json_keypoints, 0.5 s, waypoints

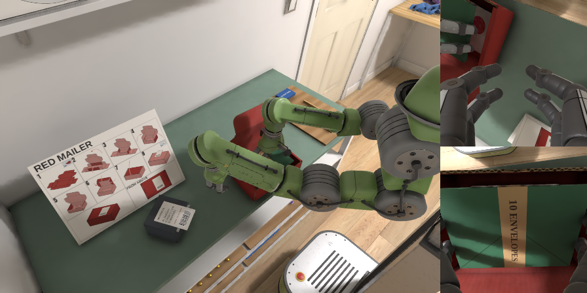R 439 151 877, -1 -1 -100, 9 100 -1, 126, tips 18 -87 138, 18 87 138, -18 87 138, -18 -87 138. L 454 356 933, 10 -35 -93, -29 89 -36, 29, tips 18 22 147, 18 -23 147, -18 -22 146, -18 23 147. Base. Camera 31 736 1703, 52 -44 -73, -65 -76 0
{"right": {"points": [439.8, 152.1, 996.7, 432.4, 78.4, 877.3, 444.9, 224.0, 876.1], "thumb": [18.4, -86.7, 138.1], "index": [18.4, 87.4, 137.7], "middle": [-18.4, 87.4, 137.6], "ring": [-18.4, -86.9, 137.7]}, "left": {"points": [442.0, 397.7, 1044.8, 447.1, 378.1, 924.0, 461.6, 334.5, 941.8], "thumb": [18.3, 22.4, 146.8], "index": [18.4, -22.8, 146.6], "middle": [-18.4, -22.4, 146.5], "ring": [-18.4, 23.1, 146.9]}, "base": [0.0, 0.0, 0.000]}

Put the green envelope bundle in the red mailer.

{"right": {"points": [438.8, 152.9, 942.8, 432.4, 80.6, 822.5, 444.9, 226.2, 823.0], "thumb": [18.4, -78.5, 142.1], "index": [18.4, 71.9, 144.7], "middle": [-18.4, 72.2, 144.8], "ring": [-18.4, -70.9, 144.7]}, "left": {"points": [441.6, 396.5, 1045.5, 446.9, 376.9, 924.7, 461.3, 333.5, 942.3], "thumb": [18.6, 21.8, 146.6], "index": [18.4, -22.5, 146.7], "middle": [-18.4, -23.3, 146.5], "ring": [-18.4, 22.7, 146.5]}}
